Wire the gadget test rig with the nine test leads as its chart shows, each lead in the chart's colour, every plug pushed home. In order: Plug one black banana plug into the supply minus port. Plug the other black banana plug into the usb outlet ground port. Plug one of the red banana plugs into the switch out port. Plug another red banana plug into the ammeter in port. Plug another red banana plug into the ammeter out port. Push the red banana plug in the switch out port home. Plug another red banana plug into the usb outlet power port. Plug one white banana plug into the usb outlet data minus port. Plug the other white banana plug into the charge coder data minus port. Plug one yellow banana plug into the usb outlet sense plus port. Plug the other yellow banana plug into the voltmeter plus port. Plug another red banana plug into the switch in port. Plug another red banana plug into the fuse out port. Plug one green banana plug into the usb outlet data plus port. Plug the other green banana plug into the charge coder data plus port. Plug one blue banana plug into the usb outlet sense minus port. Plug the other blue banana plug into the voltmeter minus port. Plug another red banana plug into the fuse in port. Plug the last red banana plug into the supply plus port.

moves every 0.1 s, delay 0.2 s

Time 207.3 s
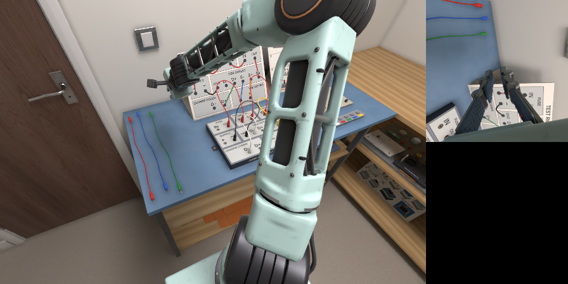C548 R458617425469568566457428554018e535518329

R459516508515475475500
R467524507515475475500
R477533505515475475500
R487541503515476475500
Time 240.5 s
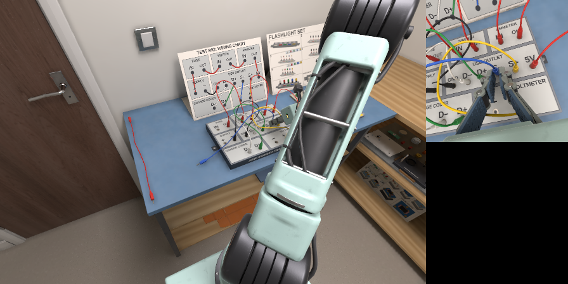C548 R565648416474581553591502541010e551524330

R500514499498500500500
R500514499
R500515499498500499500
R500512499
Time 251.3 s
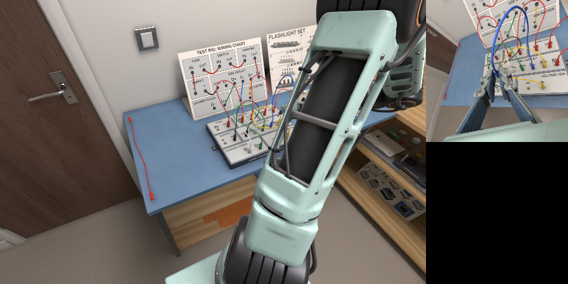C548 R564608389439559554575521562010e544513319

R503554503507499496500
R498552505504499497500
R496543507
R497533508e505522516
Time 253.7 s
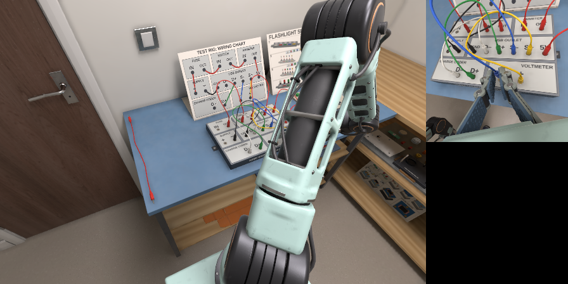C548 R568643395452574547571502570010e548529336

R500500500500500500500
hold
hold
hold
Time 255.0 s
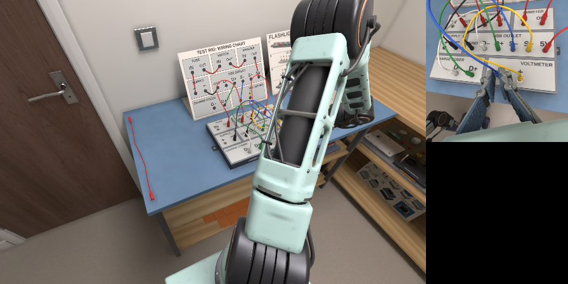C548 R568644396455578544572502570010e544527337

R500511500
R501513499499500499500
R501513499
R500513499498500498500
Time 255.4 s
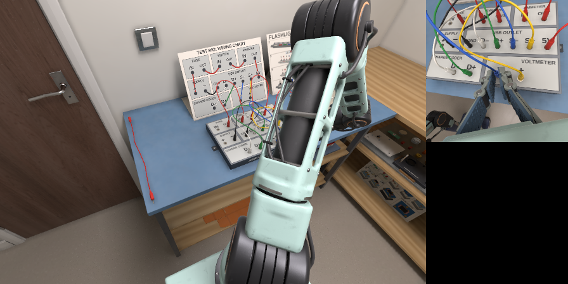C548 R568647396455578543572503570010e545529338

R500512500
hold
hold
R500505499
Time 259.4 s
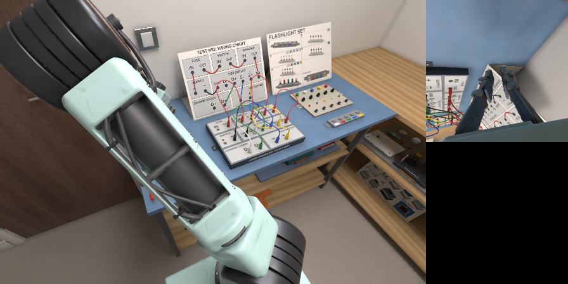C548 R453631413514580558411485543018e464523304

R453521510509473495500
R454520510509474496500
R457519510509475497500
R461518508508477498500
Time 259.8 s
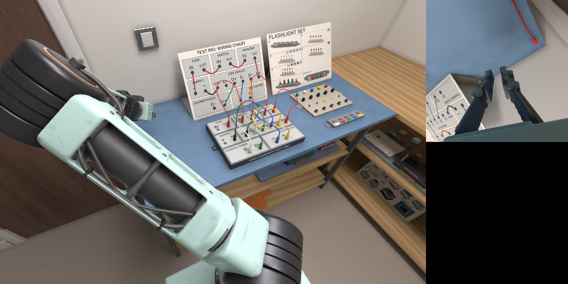C548 R431641417495571570400492501018e452535302

R466515508507480499500
R475511507506485499500
R486506506505491500500e492517501
R494502503
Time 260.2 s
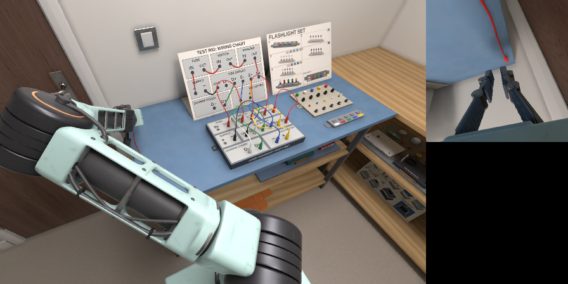C548 R414648419475564572405497469018e443549302

R499500502501499500500
R501500501
hold
hold
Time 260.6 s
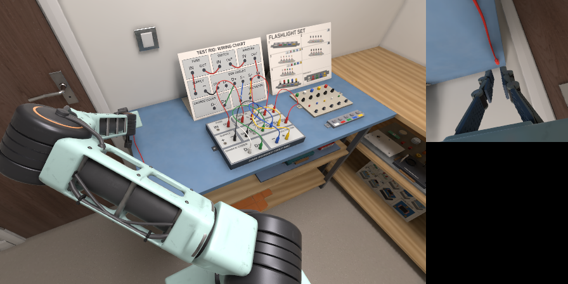C548 R408651421467560572409500458018e441553302

hold
hold
R501500501
hold
hold
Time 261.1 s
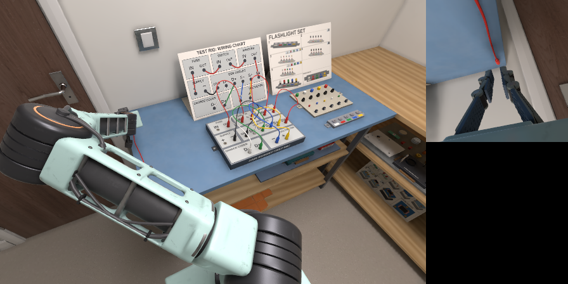C548 R408651421467560572409500458018e441553303

hold
R497503505
R494507511
R490513520
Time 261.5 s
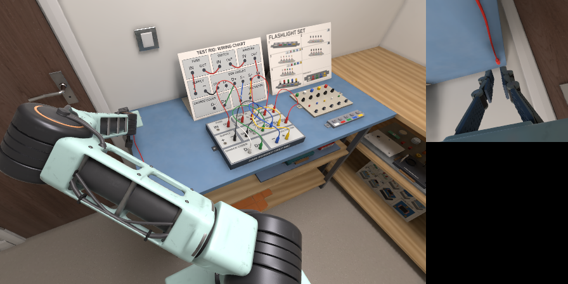C548 R408651422467560572409500458018e441553303

R486517526
R487520527
R489520522
R493516514
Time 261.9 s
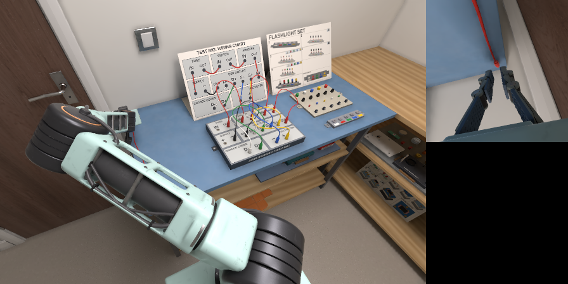C548 R404657431467561572409500458018e442560311

R496511507
R498506503
R499503501
hold
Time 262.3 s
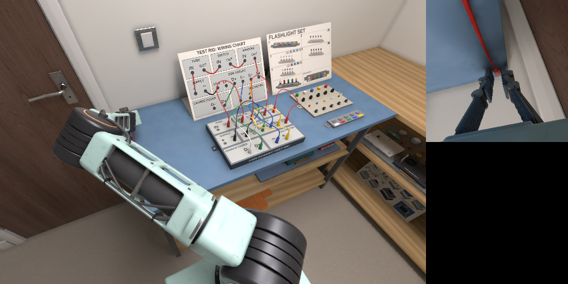C548 R401663436467561572409500458018e444568318

hold
R500503501500500500491
R500503501500500500491
R500503501500500500491
R499503499500499500488
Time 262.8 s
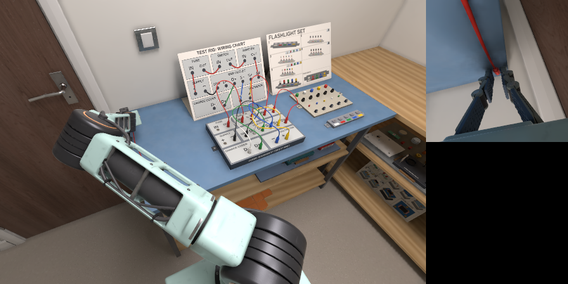C548 R401663437467560573409500458015e443569318

hold
hold
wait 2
R499498499
R500492499499501501500
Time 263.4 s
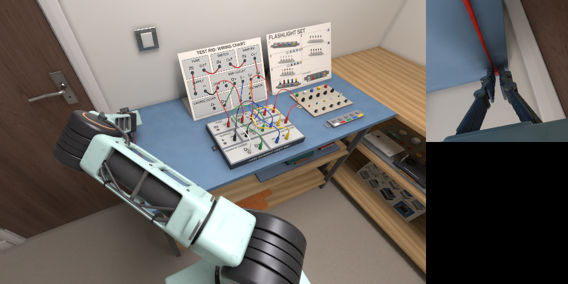C548 R401663437466560573409500458010e443569318

R506484498498504504500
R513480496495507508500
R522483493491512514500
R531488491488517519500
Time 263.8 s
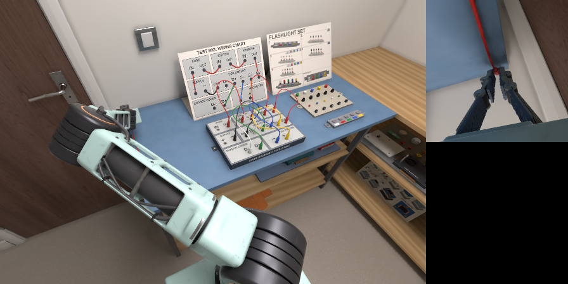C548 R403659436467560573408495462010e444565317

R537490489486521523500
R539492488484524525500
R541493488484525525500
R540494488484524524500
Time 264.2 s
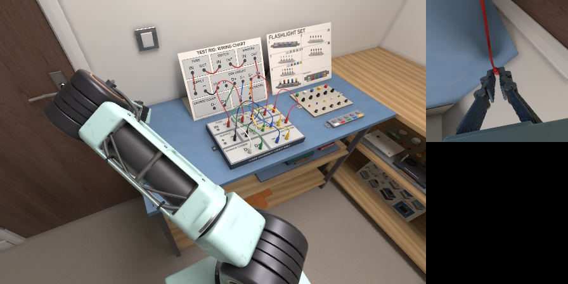C548 R417653432468563570408462492010e451551319

R540494487484525524500
R541493488484525524500
R541493488485526524500
R540493488485526524500e548475512
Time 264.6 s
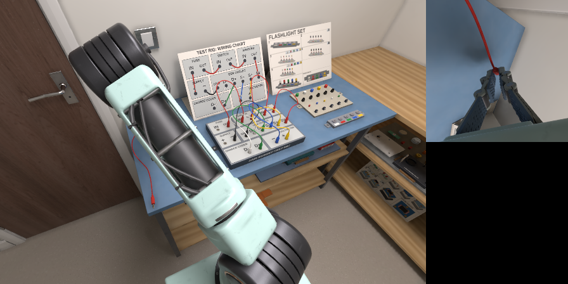C548 R434650426469568567433435535010e465536324

R540493488485526523500e549478510
R541493489485527522500e549480507
R541493489485527522500
R541494488486527522500
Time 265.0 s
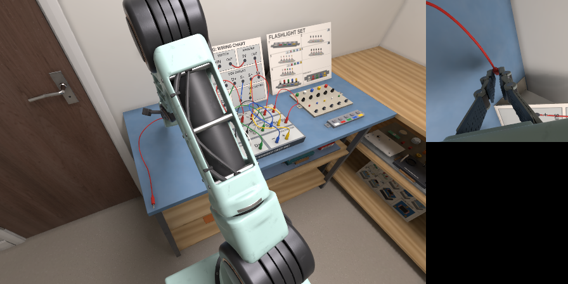C548 R450647422471571564473429566010e485525329

R541494488486528522500
R540494488486528522500
R541493488486528521500
R541493489487528520500
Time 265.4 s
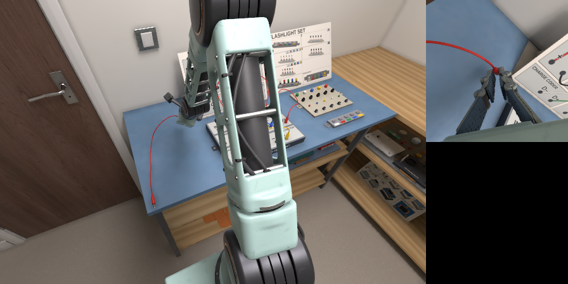C548 R470644416473575560534449579010e505518330

R540494489487529520500
R539496489488528519500
R538500493490523516500
R535504498493518512500
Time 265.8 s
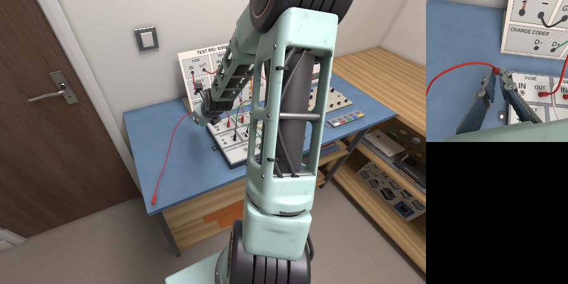C548 R488641411475579556577481561010e525514326

R530510503495511507500
R524513506498505503500
R518511506
R511508504
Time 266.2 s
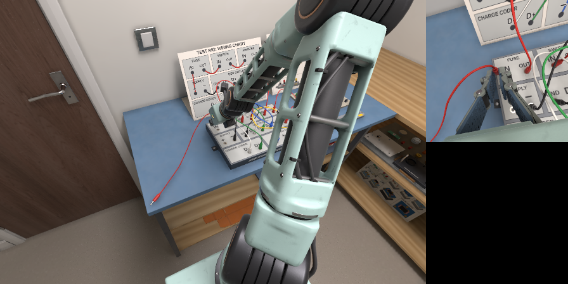C548 R503643411476580554591499542010e539515324

R505504502500500500500
hold
hold
hold
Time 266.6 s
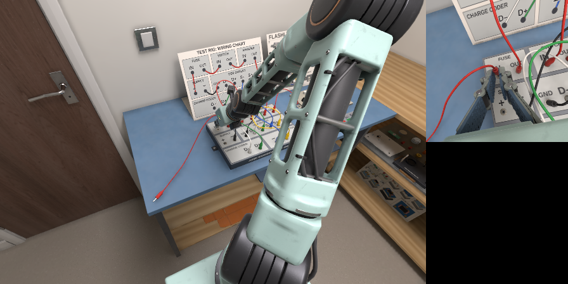C548 R507646412475580554591500541010e545519327

hold
hold
R499500500
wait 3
R500501499
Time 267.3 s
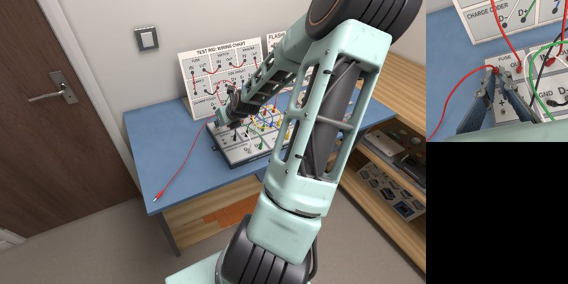C548 R507646412476580554591500541010e544519327

R500503499
R501505499499500501500
R501506499
R500508499
R500510500
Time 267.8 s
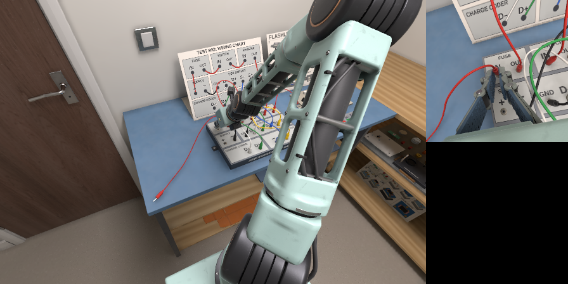C548 R507648412475580554591500541010e545519327

R500512500499500499500
R500514499
R500514499
R501514498497500500500
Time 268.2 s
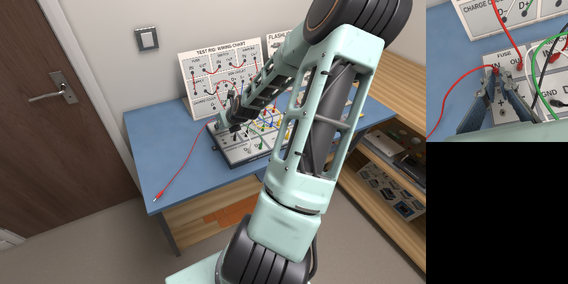C548 R507652412475580554591500541010e545521330

hold
R501510498
hold
hold
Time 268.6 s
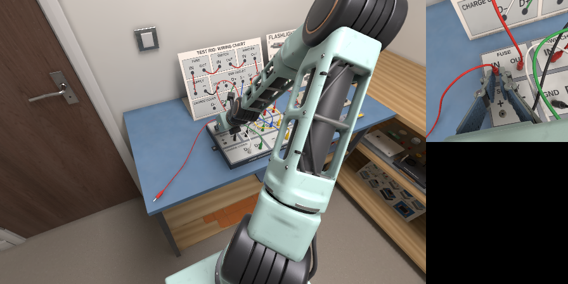C548 R507653412475580554591501542010e546523332

R500506498
R500503498
R500501498
R501500498498500499510
hold
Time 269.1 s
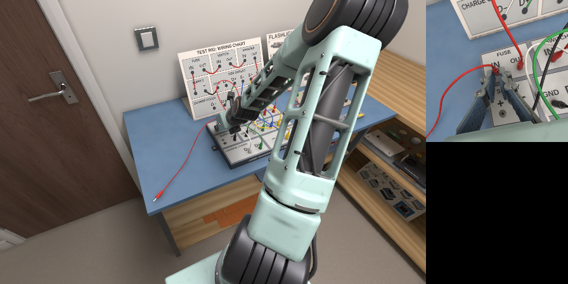C548 R507653412475581553591501541010e546523331

hold
R500499500500500500500
hold
R501495498
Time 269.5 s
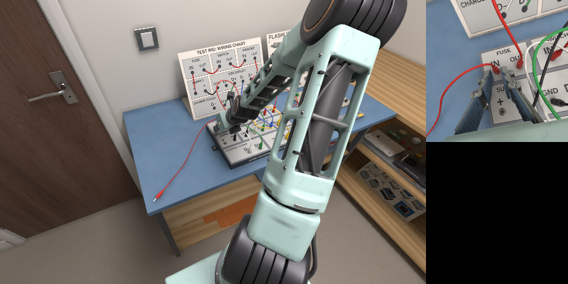C548 R507653411476582552591501541021e545522331

R502489496
R503476494
R503463493
R503451493499500500500
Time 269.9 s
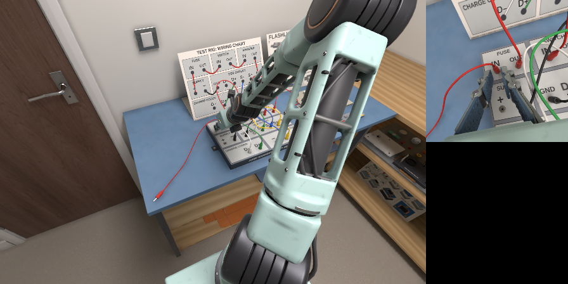C548 R507650411476582552591501541021e545520329

R502443495498501501500
R500441495495502502500
R496445494492502503497
R487459487489504505500
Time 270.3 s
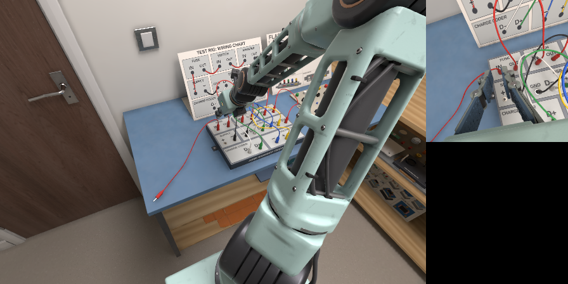C548 R509626407476582551592502540021e544509312

R478477478485506507500
R468494470481507508500
R463506465477508508500
R462512463474510508500
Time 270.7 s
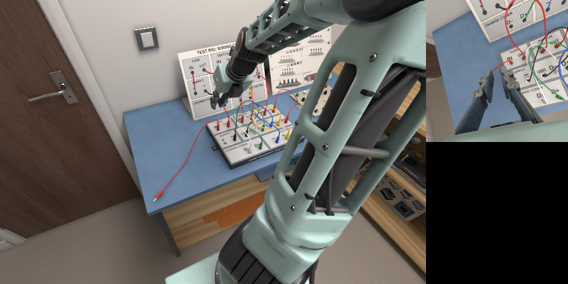C548 R502611400472589537594516531018e539503301

R463514463473511507500
R464514463473511506500
R463514463472511505500
R463514463471511503500
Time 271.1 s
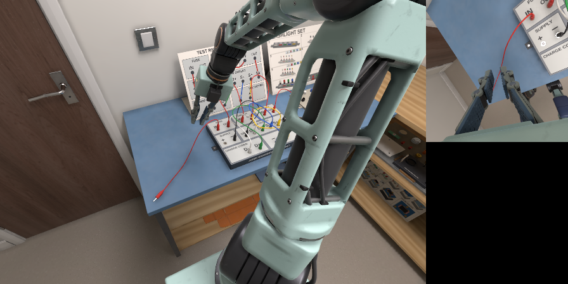C548 R485616383466594505594534507018e536505307

R465515464471510502500
R471521470472510501500
R478528477472510500500
R485537485471509499500
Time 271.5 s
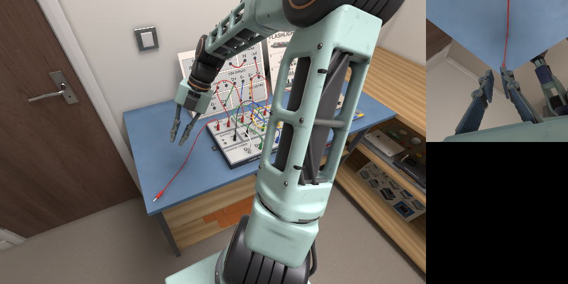C548 R470622367460587472591534476018e534511321

R492543491471509498500
R496543495474508497500
R498540497477506497500
R498530498483504498500e498545526
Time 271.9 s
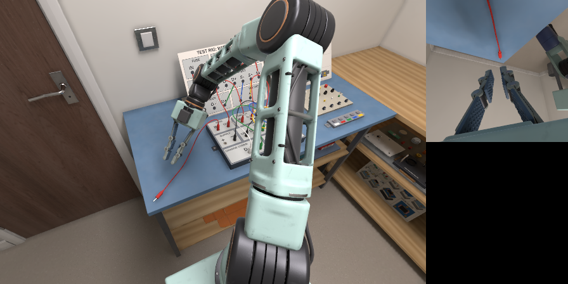C548 R464639361457569442587515453018e532531342

R499519498490502498500e500529514
R500508499496501499500e500512505
hold
hold
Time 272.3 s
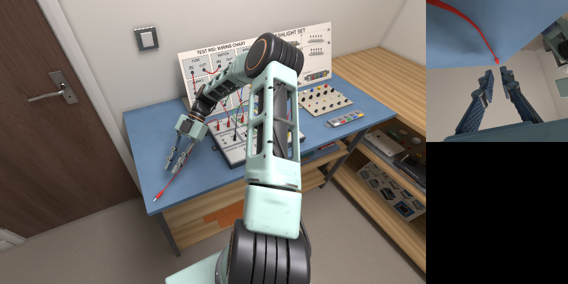C548 R464650360456556430585500447018e531551355

hold
R497502495501500500500
R493506488501500499500
R487512479502501499500
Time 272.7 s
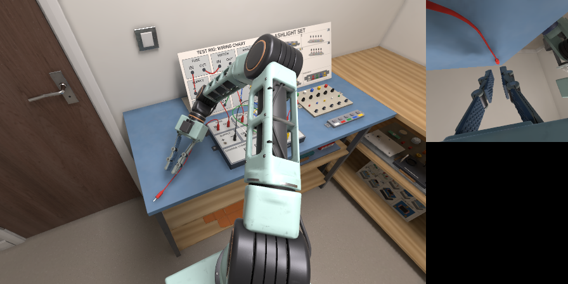C548 R463651360456556430584500446018e531551355

R483516473503501499500
R483517473503501499500
R485518477503501498500
R491515484
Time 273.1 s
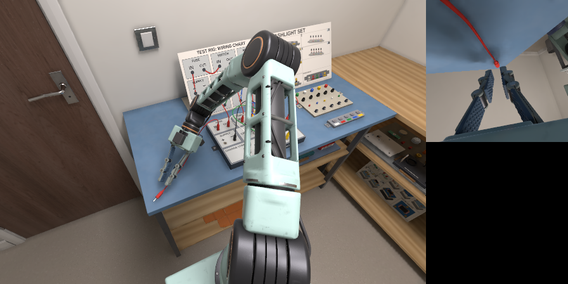C548 R457656350456559432584500446018e529549355

R495511491
R498507497
R499504499
hold
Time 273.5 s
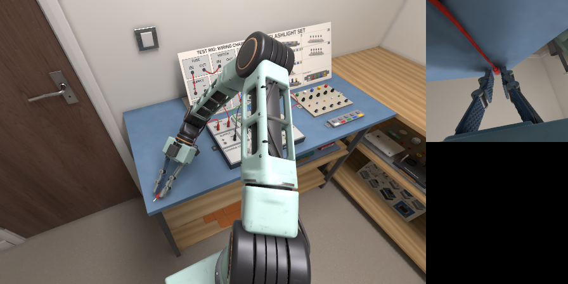C548 R454662344456561433584500445018e526550355

R500502500500500500491
R500502500500500500491
R500502500500500500491
R499502500500500500494
R499502500501500500494
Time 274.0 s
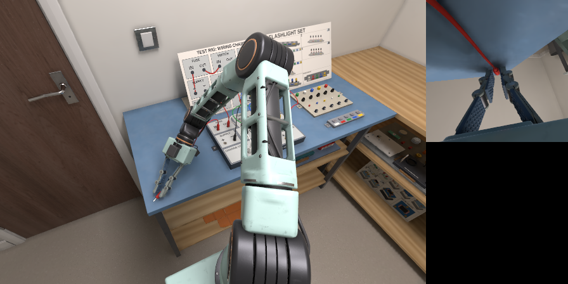C548 R454662344456560433584500445015e526551356

R500502500501500500495
hold
hold
hold
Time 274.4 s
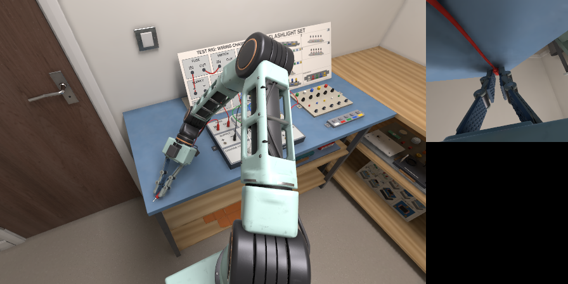C548 R454663344456560434584501445010e526551356

hold
R500497500
R501491501
R504484503504499500500
R510481507509498501500
R518481514516496503500
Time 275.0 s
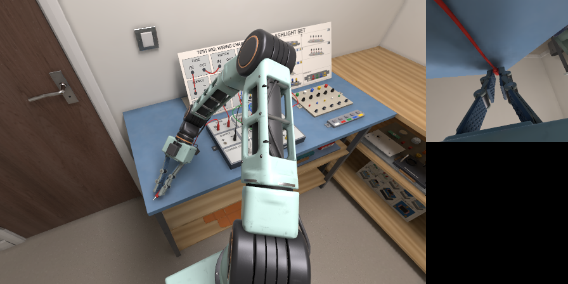C548 R454661344456561434584501445010e527549355

R524484520522494504500e519464475
R527487522525492503500e519464471
R529489524527490502500
R531490525528490501500
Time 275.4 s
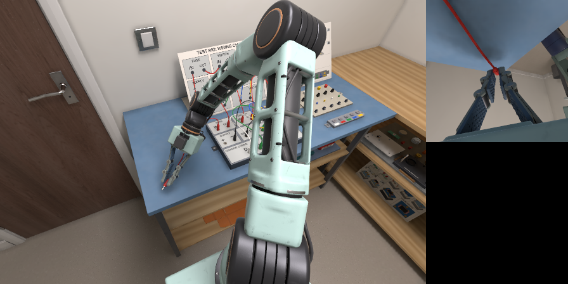C548 R462653351457575450587519454010e532535346

R531490525528490501500
R531490525528489499500
R531490525528488498500
R530490525528489496500
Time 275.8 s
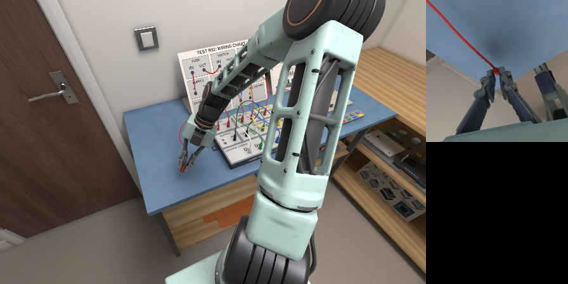C548 R476648362461590480591536480010e538520331

R530489525527489495500
R530489525527488494500
R531489525527489493500
R531489524527489492500
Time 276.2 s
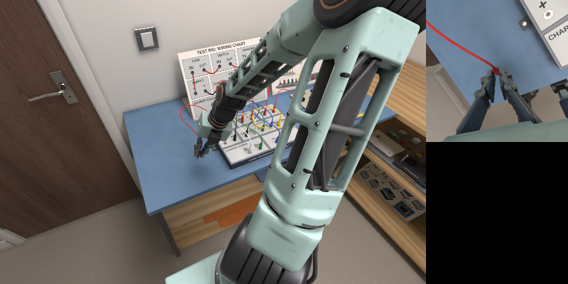C548 R490643373467593514594532512010e542511317

R530491524526490491500
R528496523522492492500
R526502521517494493500
R523509517511496495500
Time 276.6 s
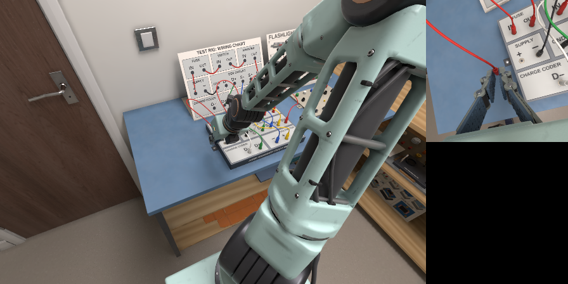C548 R502639383472586542593513534010e544507308

R518515513505498497500
R513514509
R508510505
R504504502
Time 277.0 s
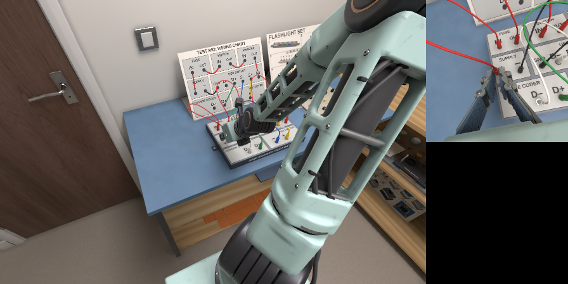C548 R512644391475580555591500542010e548511312

hold
R500500500
hold
hold
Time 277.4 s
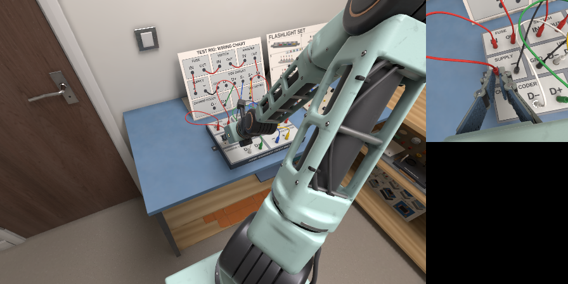C548 R514646392475580555591499541010e550513315

R500500500501500500500
hold
hold
hold
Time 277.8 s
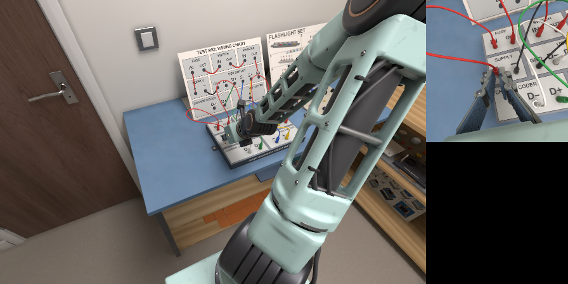C548 R514646392476580555591499541010e550513315

hold
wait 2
R500501500
R500503500500500501500
R500505500
